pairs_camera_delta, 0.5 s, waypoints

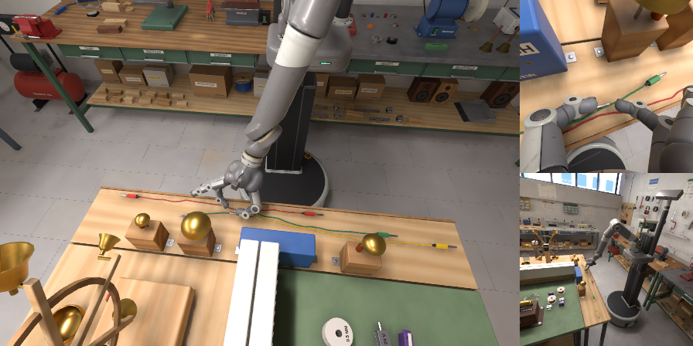R -89 118 813, -35 84 41, -88 -44 15, 26, tips 0 -26 158, 30 124 157, 0 24 160, -30 125 157. Base. Camera 760, -1 -60 -80

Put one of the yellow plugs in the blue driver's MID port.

position x=+19 y=-4 z=-1 rotation rx=-1.6 ry=+20.4 rz=+24.1 thumb thumb_x=+0 thumb_y=+0 thumb_z=-1 index index_x=+0 index_y=-1 index_z=+0 middle middle_x=+0 middle_y=-1 middle_z=+0 ring ring_x=+0 ring_y=+0 ring_z=+0 | base forward=+0 left=+0 turn_left=+0.0
